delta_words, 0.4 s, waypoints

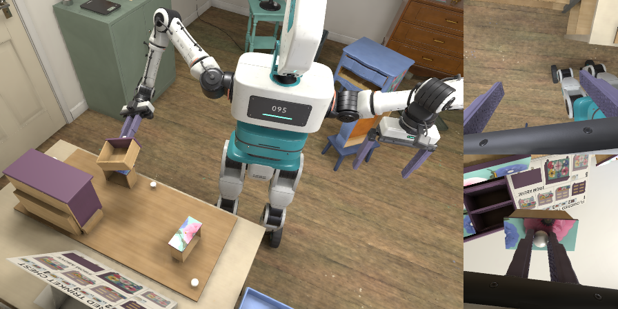R -329 862 796, -13 11 -98, 89 -42 -17, 23. L 476 639 532, 0 100 0, -99 0 16, 128. Base. Camera 1106, 6 75 65, 100 -8 0

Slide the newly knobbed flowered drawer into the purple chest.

R left 72 down 30 near 2 tipnear 1 cw 15 tipleft 18 close 23 L left 1 B500500500
